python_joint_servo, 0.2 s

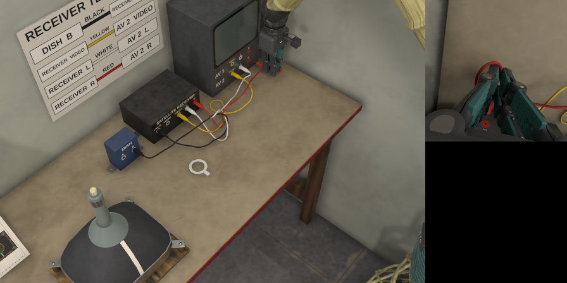R joints 141 10 -33 106 22 -38 -22, 640 -564 58, 1 1 -100, 46 89 1, 5. Torso joints 440. Base. Camera 465 620 1119, 20 -61 -77, -96 -27 -3
arm.servo_j([2.466, 0.173, -0.568, 1.842, 0.379, -0.670, -0.381])
arm.gripper.move(0.005)
torso.move(0.440)
base.move(0.000, 0.000, 0.000)

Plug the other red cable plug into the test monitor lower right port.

arm.servo_j([2.459, 0.179, -0.563, 1.838, 0.380, -0.659, -0.384])
arm.gripper.move(0.000)
